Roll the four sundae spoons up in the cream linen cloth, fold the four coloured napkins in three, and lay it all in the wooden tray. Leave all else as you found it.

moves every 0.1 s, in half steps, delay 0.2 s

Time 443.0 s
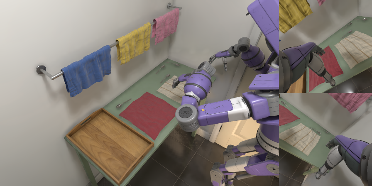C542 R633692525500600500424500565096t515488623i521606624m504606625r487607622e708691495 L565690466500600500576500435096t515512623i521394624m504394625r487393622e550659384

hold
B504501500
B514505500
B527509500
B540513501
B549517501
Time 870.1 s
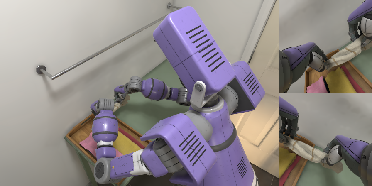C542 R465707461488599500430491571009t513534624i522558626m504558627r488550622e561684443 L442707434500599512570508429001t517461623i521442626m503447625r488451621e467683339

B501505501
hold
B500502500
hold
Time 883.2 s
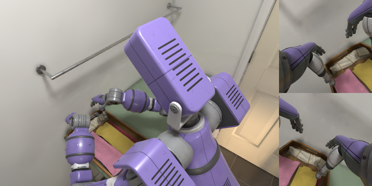C542 R439702437482598504428484568096t515489623i521605624m504606626r487606621e537684424 L416703410494598517572516432096t515512623i521395624m504394625r487393622e447683314

R549476479 L533472462497500497500e492494471
R551474483 L532476460
R558476483497500497500 L535476455497500497500
R560480485 L535478453
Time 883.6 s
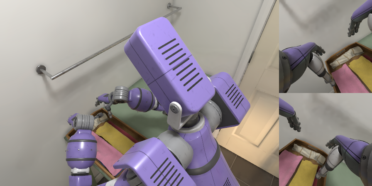C542 R448696432483599502428486568096t515488623i521606624m504607626r487607621e541685425 L423697402495599515572514432096t515512623i521395624m504394625r487393622e446682309

R564482486497500497500 L536482449497502497500
R567484487 L536484447
R569488487499500496500 L535486445497500497500
R569492489499500496500e546500513 L536490447
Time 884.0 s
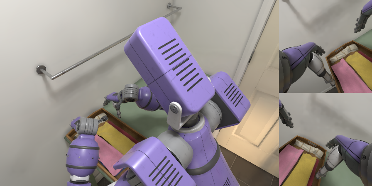C542 R462692428485599501428488568096t515488623i521606624m504607626r487607621e549687427 L431692392497599514572512432096t515512623i521395624m504394625r487393622e446682301

R559494491497500497500 L531494454498500498500
R550496493 L524496462498500498500
R532500497 L515500474
R520500498 L509500484498500498500
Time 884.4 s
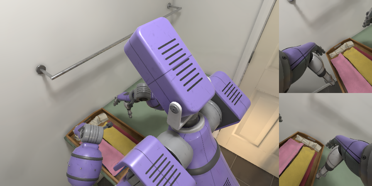C542 R476689426486599500428490569096t515488623i521606624m504607626r487607621e559688429 L438689380498599513572510432096t515512623i521395624m504394625r487393622e447681292

R508500498500500498500 L505500493
hold
hold
hold
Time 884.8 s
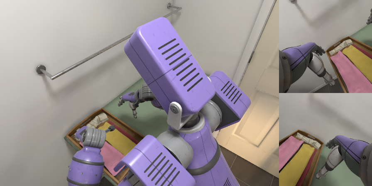C542 R481689425487599499428491569096t515488623i521606624m504607626r487607621e563688429 L441689376499599512572509432096t515512623i521395624m504394625r487393622e448680289

hold
hold
hold
hold
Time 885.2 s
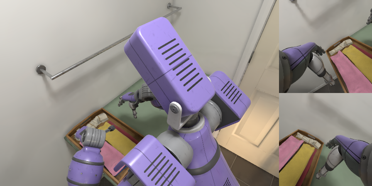C542 R481689425488599499428491568096t515488623i521606624m504607626r487607621e562688429 L441689376499599512572509431096t515512623i521395624m504394625r487393622e448680289

hold
hold
hold
hold
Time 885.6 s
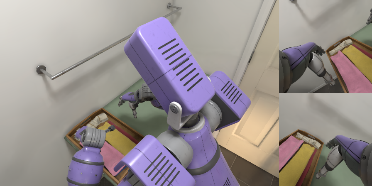C542 R481689425488599499428491568096t515488623i521606624m504607626r487607621e562688429 L441689376499599512572509431096t515512623i521395624m504394625r487393622e448680289

hold
hold
hold
hold
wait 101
done
